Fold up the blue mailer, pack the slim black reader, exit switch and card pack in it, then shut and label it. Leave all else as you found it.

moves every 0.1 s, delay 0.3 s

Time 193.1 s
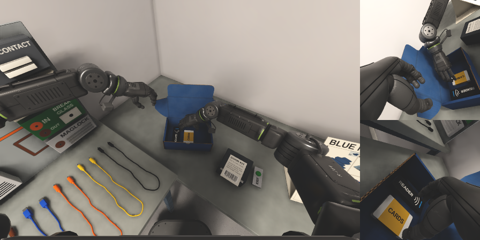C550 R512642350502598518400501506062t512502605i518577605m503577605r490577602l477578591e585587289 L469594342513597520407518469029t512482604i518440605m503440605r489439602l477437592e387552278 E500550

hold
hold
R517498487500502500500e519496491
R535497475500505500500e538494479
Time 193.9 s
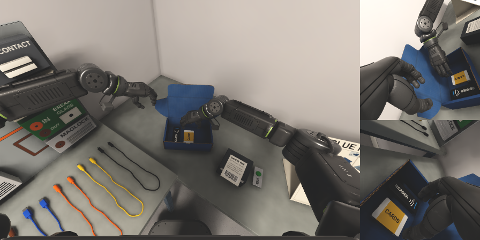C550 R518638346502598518400500509062t512502605i518577605m503577605r490577602l477578591e595585284 L469594342513597520407519469029t512482604i518440605m503440605r489439602l477437592e387552277 E500550

R556498460500508500500
R556499460500508500500
R557501460500508500500
R556501460500508500500
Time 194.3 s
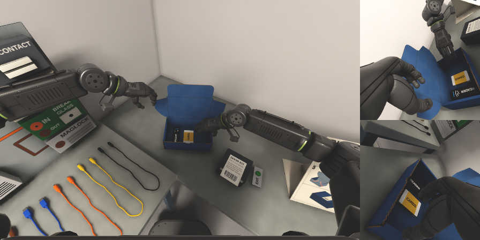C550 R535637334503598519402500518062t512502605i518577605m503577605r490577602l477578591e611581270 L469594342513597520407518469029t512482604i518440605m503440605r489439602l477437592e387552278 E500550

R556501461500508500500
R556501461500508499500
R556502461500508499500
R556502461500508499500
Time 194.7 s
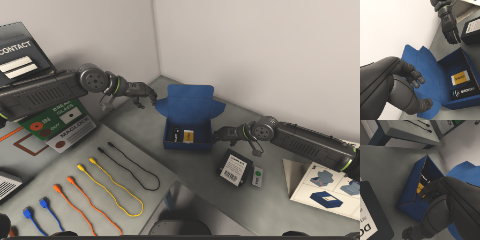C550 R553637321504598519404499527062t512502605i518577605m503577605r490577602l477578591e622572253 L469594342513597520407518469029t512482604i518440605m503440605r489439602l477437592e387552278 E500550

R555504461500508500500
R555507462500509500500
R554512463500509500500
R552515465501508499500
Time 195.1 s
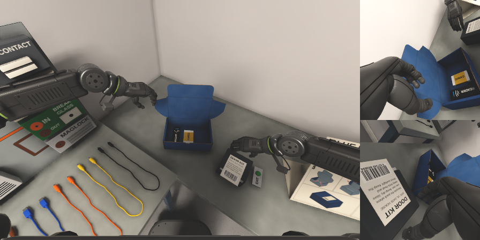C550 R571638309507598519406499535062t512502605i518577605m503577605r490577602l477578591e628560238 L469594342513597520407518469029t512482604i518440605m503440605r489439602l477437592e387552278 E500550

R538512475501506499500
R522507485
hold
hold
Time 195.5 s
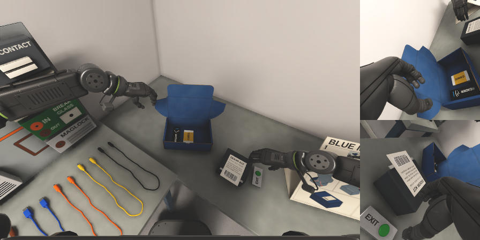C550 R588641298508598519410499544062t512502605i518577605m503577605r490577602l477578591e629550229 L469594343513597520407518469029t512482604i518440605m503440605r489439602l477437592e387552278 E500550

hold
hold
R499515498499500499500
R499531498
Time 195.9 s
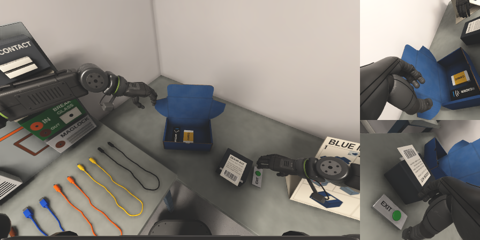C550 R591643296509598519411499546062t512502605i518577605m503577605r490577602l477578591e629549228 L469594343513597520407518469029t512482604i518440605m503440605r489439602l477437592e387552278 E500550

R499546498
R500549498
R500543498
R500533498
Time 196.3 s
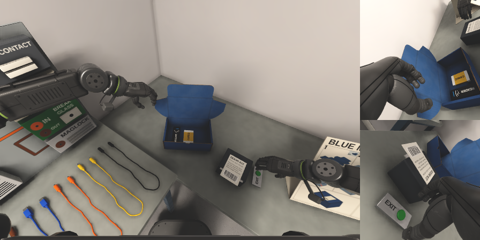C550 R591650295509598518411500546062t512502605i518577605m503577605r490577602l477578591e629554232 L469594343513597520407518469029t512482604i518440605m503440605r489439602l477437592e387552278 E500550

R500519498
hold
R500503499
hold
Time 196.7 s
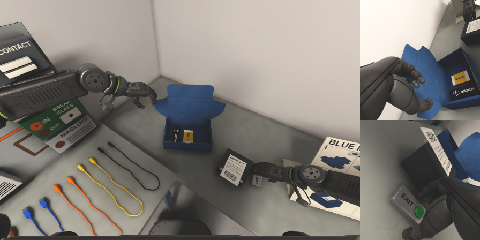C550 R591663295510598518411500546062t512502605i518577605m503577605r490577602l477578591e628562236 L469594342513597520407518469029t512482604i518440605m503440605r489439602l477437592e387552278 E500550

hold
hold
R499499499t500505500i500495500m500495500r500495500l500495501
hold
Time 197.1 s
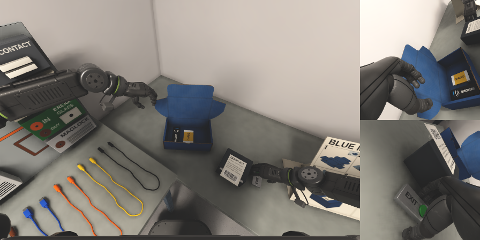C550 R591663295510598518411500546062t512502605i518577605m503577605r490577602l477578591e628562236 L469594342513597520407518469029t512482604i518440605m503440605r489439602l477437592e387552278 E500550

R498500500t500505500m500495500r500495500
Rt500504500i500495500m500495500r500495500l500495500
Rt500504500i500495500m500495500r500495500l500495500
R499500500t500504500i500495500m500495500r500495500l500495500
R498500500t500504500i500495500m500495500r500495500l499495500
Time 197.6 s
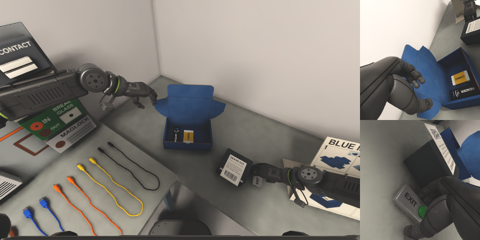C550 R591663295510598518411500546052t513507605i518571605m503571605r490571602l477572592e628563236 L469594342513597520407518469029t512482604i518440605m503440605r489439602l477437592e387552278 E500550

Rt500504500i500495500m500495500r500495500l499495500
R499501499t500504500i500495500m500495500r500495500l500495500
Rt500504500i500495500m500495500r500495500l500495500
Rt500504500i500495500m500495500r500495500l500495500
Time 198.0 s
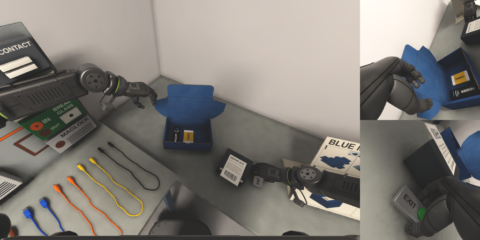C550 R591663296510598518411500546041t513512605i518565605m503565605r490565602l477565592e628563236 L469594342513597520407518469029t512482604i518440605m503440605r489439602l477437592e387552278 E500550

Rt500499500i500494500m500499500r500495500l500495500
R500497499i500496500r500495500l500495500
R501490498t500508499i500496499m500498499l500498500
R503471497t501517497i500495498m500496498r500498500
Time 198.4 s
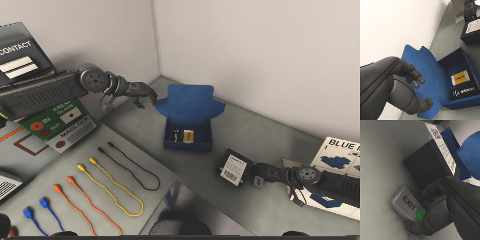C550 R590663296510598518411500546036t513513605i518562606m503561606r490559602l477559592e628563236 L469594343513597520407518469029t512482604i518440605m503440605r489439602l477437592e387552278 E500550

R504450497t502522495i500492498m500494498
R500436500t501520496r500497499
R493434506i499490498r500496499l500499500
R481449522i499489498m501493499
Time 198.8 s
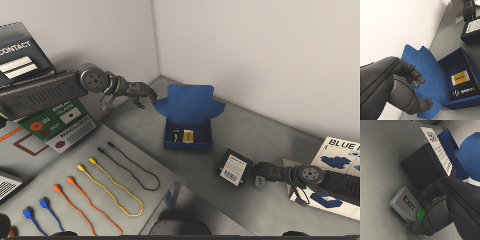C550 R591654295510598518411500546033t513516604i518561605m503561605r490557603l477557592e628558234 L469594342512597520407518469029t512482604i518440605m503440605r489439602l477437592e387552278 E500550

R471467540499500499500t500518496
R464482554499501498500
R461488560499502498500
R461490562e489544547
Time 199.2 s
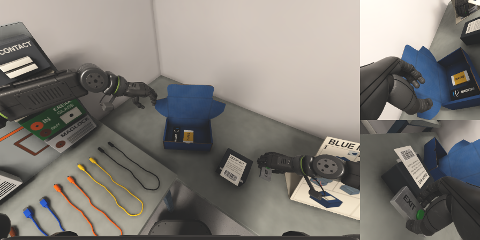C550 R587639301510598518411501545033t513515604i517561605m504561606r489556602l477556592e629551231 L469594343513597520407518469029t512482604i518440605m503440605r489439602l477437592e387552279 E500550

R462490558500502498500e485538550
R471492542
hold
R493497508
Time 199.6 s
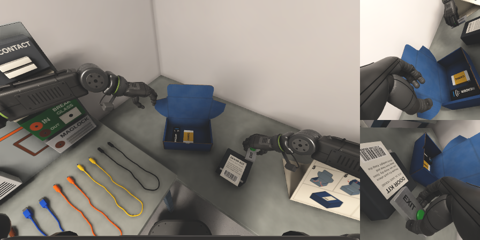C550 R575636320512598516412503547033t513515604i517561606m504561606r489556602l477556592e626565244 L469594342512597520407518469029t512482604i518440605m503440605r489439602l477437592e387552278 E500550

hold
hold
Rt499518496i500490498m500494498
hold
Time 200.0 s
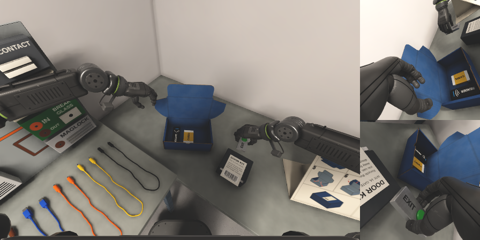C550 R571635326513598516412504547033t513515604i517561606m504561606r489556602l477556592e625568250 L469594342513597520407518469029t512482604i518440605m503440605r489439602l477437592e387552278 E500550

hold
R499500499
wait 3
B500500501
B501499509
B501499523
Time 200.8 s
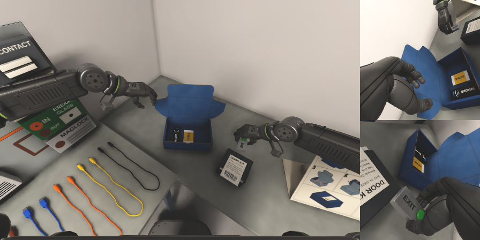C550 R571635326513598516412504547033t513515604i517561606m503561606r489556602l477556592e624568250 L469594342513597520407518469029t512482604i518440605m503440605r489439602l477437592e387552278 E500550

Rt498518496r501496499 B502498540
R499499499 B503497554
B504496564
B504496570
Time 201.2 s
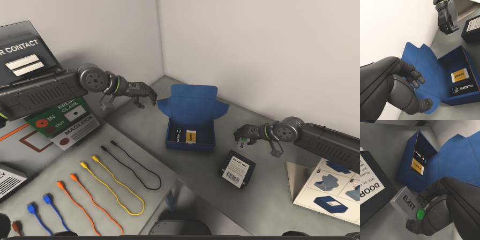C550 R571635326513598516412504547033t513515604i517561606m503561606r490557603l477556592e624568250 L469594342512597520407518469029t512482604i518440605m503440605r489439602l477437592e386552278 E500550

B504495572
B504495570
B504496562
B503498551
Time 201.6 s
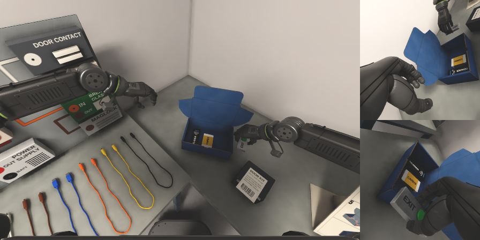C550 R571635326513598516412504547033t512515604i517561606m503561606r490557603l477556592e625568246 L469594342513597520407518469029t512482604i518440605m503440605r489439602l477437592e388552280 E500550

B502498536
B501499519
hold
hold
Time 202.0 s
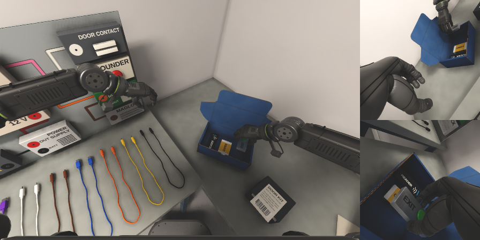C550 R571635326513598516412504547033t512515604i517561606m503561606r490557603l477556592e625568250 L469594342513597520407518469029t512482604i518440605m503440605r489439602l477437592e387552278 E500550

hold
hold
hold
R501514498500500499500
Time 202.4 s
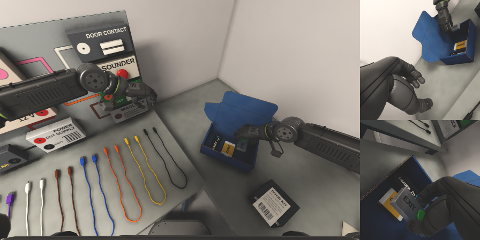C550 R571635326513598516412504547033t512515604i517561606m503561606r490557603l477556592e624568250 L469593342513597520407518469029t512482604i518440605m503440605r489439602l477437592e387552278 E500550

R504530497499501497500
R506544496498501496500
R508548495498501496500
R509549494498501496500t500519496r500495498
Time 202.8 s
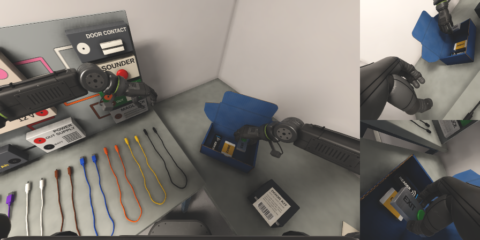C550 R572641325515598516412506547033t512515604i517561606m503561606r490557603l477556592e624569250 L469594342513597520407518469029t512482604i518440605m503440605r489439602l477437592e387552278 E500550

R509547493498501496500
R508539494499501496500
R506528495499501497500
R504516497
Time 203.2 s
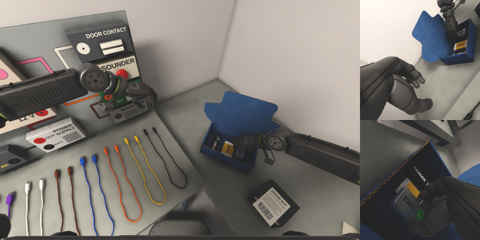C550 R575654324518597513413510548033t512515604i517561606m503561605r490557602l477556592e622575252 L469594342513597520407518469029t512482604i518440605m503440605r489439602l477437592e387552278 E500550

hold
R500502499500500499500
hold
hold
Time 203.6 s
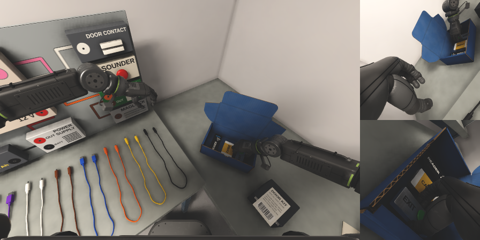C550 R576662323521597512413512549033t512515605i517560606m503560605r490557602l477556592e620578253 L469594342513597520407518469029t512482604i518440605m503440605r489439602l477437592e387552278 E500550

hold
Rt500510498i500495499m500497499r500498499 L521493503496496497500
R501500499t500501500i500501500m500501500r500501500 L541486508492492494500
R501499499t500499500l500501500 L558480511488489491500
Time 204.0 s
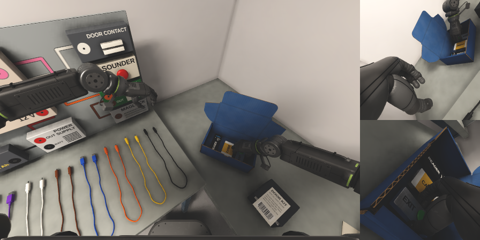C550 R576662323521597513413513548033t512515605i517560606m503560605r490556602l477556592e620579253 L469594342513597520407518469029t512482604i518440605m503440605r489439602l477437592e387552278 E500550

R500497500t500499500i500502500m500502500r500502500l500502500 L565478513487488490500e539488537
R497488501500500501500t500498500i500502500m500503500r500503500l500503500 L566477512487488490500e543487536
R494475502501499502500t500498500i500503500m500503500r500504500l500504500 L566477512487488490500e546487534
R490458503502499504500t500496500i500507500m500507500r500511500l500511500 L565478511487488490500e548488531
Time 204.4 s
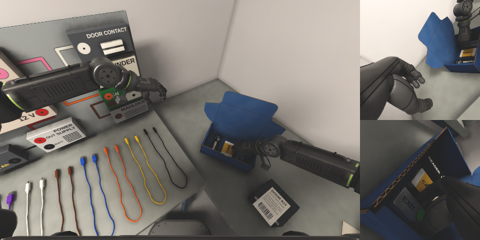C550 R576662323521597512413513548037t513512605i517562606m503561605r490557602l477557592e620578253 L484589345518598510412521458029t512482604i518440605m503440605r489439602l477437592e395550287 E500550

R488445504503499505500t500497500i500505500m500505500 L566479511487487490500e550489528
R490441502503501507500t500499500 L566486512487487490500e555493527
R496446498502503509500l500504500 L567495512487487489500e556499524
R507457490501508513500 L568503512487487489500
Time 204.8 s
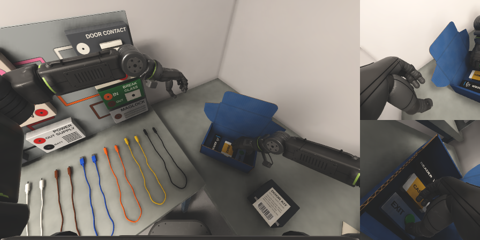C550 R574651324518597514413509548046t512510605i518568606m503568605r490567602l477567592e622574252 L505582349528596499421522443029t512482604i518440605m503440605r489439602l477437592e410546297 E500550

R518469482501512515500 L568508512487486489500
R525477476500515517500 L568509512487486489500
R528481474500516518500 L568509512487486489500e565512510
R530484473500516518500 L567510512487487489500e568513506
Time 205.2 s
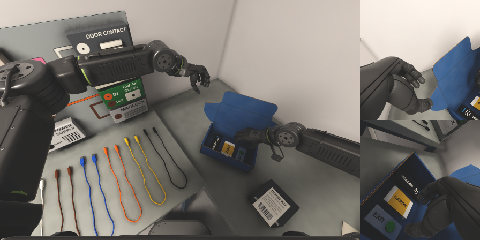C550 R574637323507599515416498554046t512510605i518568606m503568605r490569602l477571592e626566245 L527582353539592489432520430029t512482604i518440605m503440605r489439602l477437592e428546304 E500550

R531487474500517518500 L563509512487487490500
R533490474500517518500 L546507508491490492500
R534491475500518517500
R531491477500516515500 L509501501
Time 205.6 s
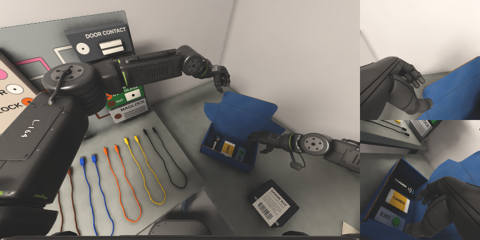C550 R583631314490598516428482567046t512510605i518568606m503568605r490569602l477571592e628554234 L549584357550584482445515418029t512482604i518440605m503440605r489439602l477437592e449550307 E500550

R526492480500514513500
R521494483500511512500
R515497486500508510500
R508499491500505506500
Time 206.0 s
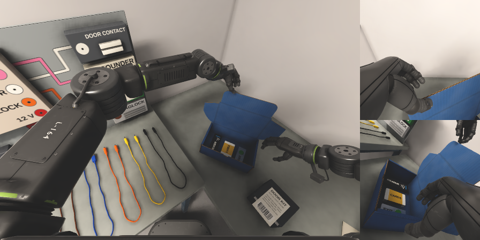C550 R593628307477595519445471579046t512510605i518568606m503568605r490569602l477571592e628549224 L556585358555581481450514415029t512482604i518440605m503440605r489439602l477437592e455551306 E500550

R503499495
hold
hold
hold
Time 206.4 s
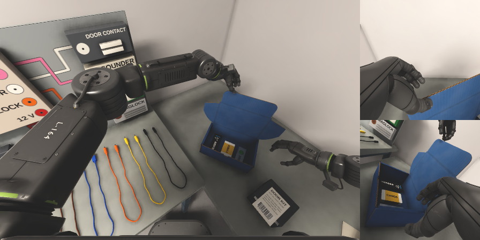C550 R597628304470593521454467582046t512510605i518568606m503568605r490569602l477571592e627552217 L556586358555582481450514415029t512482604i518440605m503440605r489439602l477437592e455551307 E500550

hold
hold
L498498498
R498498499
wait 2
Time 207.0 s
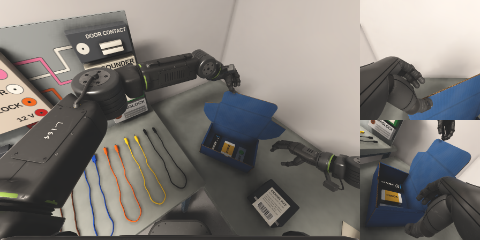C550 R597628304470593521454467582046t512510605i518568606m503568605r490569602l477571592e627552217 L556586358555581481450514415029t512482604i518440605m503440605r489439602l477437592e455551306 E500550

R499499499
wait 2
R485504504500495495500t500506500i500495500m500495500r500495500l500496500e500504511
R472509510500490490500e503505523
R461513515500486485500i500495500m500495500r500495500l500496500
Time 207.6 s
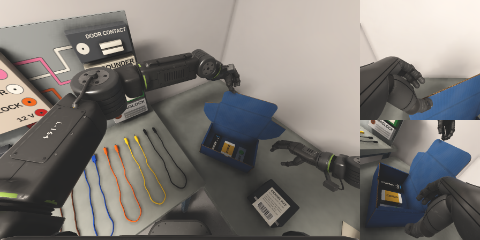C550 R597627304470593521454467582046t512510605i518568606m503568605r490569602l477571592e627552217 L555585358555581481450514415029t512482604i518440605m503440605r489439602l477437592e455551306 E500550

R457515517500484483500t500504500i500495500m500495500r500495500l500496500
R455515517501484483500i500497500m500499500l500496500
R453515516501484484500t501509499i500495499m500498500
R453515516501484484500t500500499i500499500l500498500
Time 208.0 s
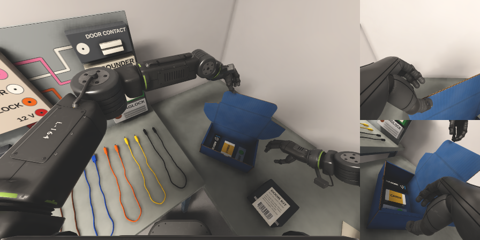C550 R589631307478596517442473577036t512515605i517563606m503563605r490564602l477566592e628553225 L555585358555582481450514415029t512482604i518440605m503440605r489439602l477437592e455551307 E500550

R456514516501485484500t500506499i500496500m500497500
R469510512501490488500t500498500i500501500m500499500
R483505507
R493501502501498497500
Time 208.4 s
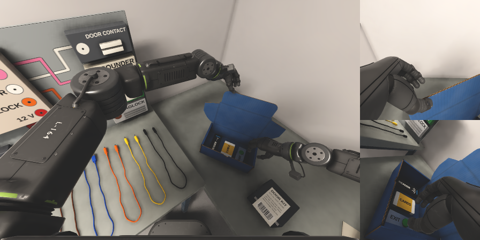C550 R575636312493599515426485565028t513520604i517559605m503561605r490561602l477563592e628558239 L555585358555582481450514415029t512482604i518440605m503440605r489439602l477437592e455551306 E500550

hold
hold
hold
hold
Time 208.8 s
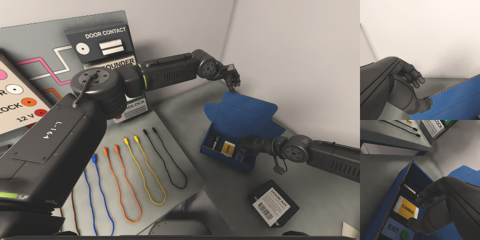C550 R570638315500599515420491560028t513519604i517560605m503560605r490561602l477562592e627560243 L556585358555581481450514415029t512482604i518440605m503440605r489439602l477437592e455551306 E500550

Re499506498
Re499510496
hold
Re499511495
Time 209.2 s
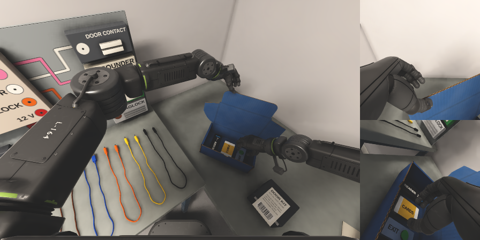C550 R570638315500599515420491559029t513519604i517560605m503560605r490561602l477562592e627560243 L555585358555581481450514415029t512482604i518440605m503440605r489439602l477437592e455551306 E500550

Re499512494
Re499514493
Re499515491
Re498517491
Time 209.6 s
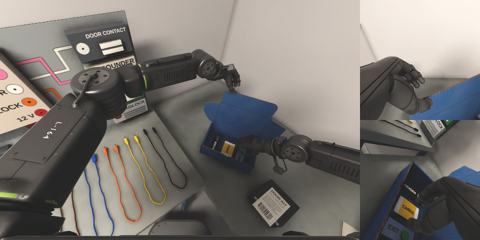C550 R570638315500599515420491559029t513519604i517560605m503560605r490561602l477562592e627563241 L555585358555581481450514415029t512482604i518440605m503440605r489439602l477437592e455551306 E500550

Re497519490
Re496522489
Re494527487
Re492533483
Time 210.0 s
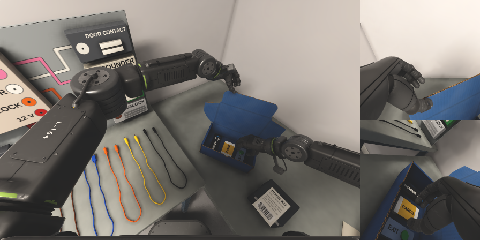C550 R570638315500599515420491559029t513519604i517560605m503560605r490561602l477562592e626568239 L555585358555581481450514415029t512482604i518440605m503440605r489439602l477437592e455551306 E500550

Re487542481
Re481551478
R500499499e473559477
Re465563479
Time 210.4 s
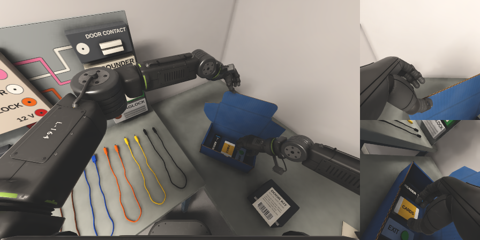C550 R569638315500599515420491559029t513519604i517560605m503560605r490561602l477562592e624577234 L555585358555581481450514415029t512482604i518440605m503440605r489439602l477437592e455551306 E500550

Re457565482
Re461552488
hold
hold
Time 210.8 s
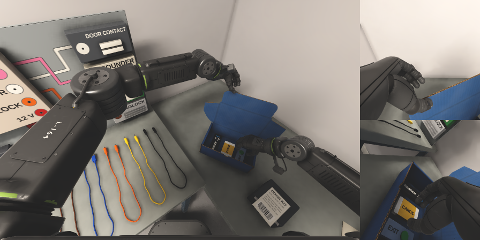C550 R569638315500599515420490559029t513519604i517560605m503560605r490561602l477562592e615596227 L555585358555581481450514415029t512482604i518440605m503440605r489439602l477437592e455551306 E500550

hold
hold
R499499499
hold
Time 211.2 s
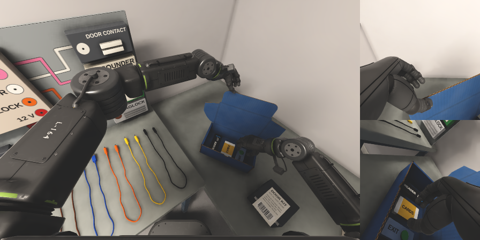C550 R570638315500599515420491559029t513519604i517560605m503560605r490561602l477562592e608604225 L556585358555581481450514415029t512482604i518440605m503440605r489439602l477437592e455551306 E500550

L500502497t500495500i500505500m500505500r500506500l500505500
L504508496
L508514494i500505500m500505500r500506500l500505500
L510517494t500496500i500505500m500505500r500506500l500505500
L511518494t500496500i500505500m500505500r500506500l500506500
